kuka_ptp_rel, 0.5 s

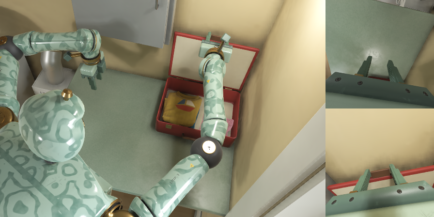R joints 108 14 -87 49 -129 24 28, 835 -58 355, 90 41 -16, 41 -91 2, 55. L joints 105 53 -77 112 143 -125 38, 467 235 191, 2 -5 -100, 92 39 0, 45. Torso joints 251. Base. Camera -27 -379 1114, 50 30 -81, 61 -79 8

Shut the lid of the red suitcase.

R: PTP_REL {A1 -0.20, A2 -1.27, A3 -0.17, A4 -2.46, A5 2.67, A6 -1.03, A7 -2.24}
R: GRIP(46.9)
